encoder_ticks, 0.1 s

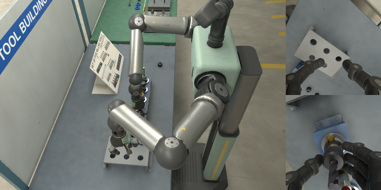R joints 104 -3 -133 103 -44 5 -153, 424 17 144, -1 1 -100, 97 -25 -1, 34, tips 0 -26 145, 23 24 146, 0 26 147, -23 23 147. L joints 121 63 -122 118 -80 10 -7, 452 351 315, 1 0 -100, 85 52 1, 32, tips 0 26 145, 23 -103 129, 0 -24 146, -23 -102 129. Torso joints 895. Base. Camera 259 891 1346, 9 -65 -75, -99 -9 -5
3231,2011,533,3216,1551,2105,305,34,0,-26,145,23,24,146,0,26,147,-23,23,147,3425,2768,657,3390,1141,2156,1971,32,0,26,145,23,-103,129,0,-24,146,-23,-102,129,895,0,0,2048

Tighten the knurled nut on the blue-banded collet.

3219,2021,546,3215,1533,2096,387,18,0,-20,143,23,23,145,0,23,146,-23,22,146,3425,2767,657,3389,1142,2157,1971,32,0,26,145,23,-103,128,0,-24,146,-23,-102,129,895,0,0,2048
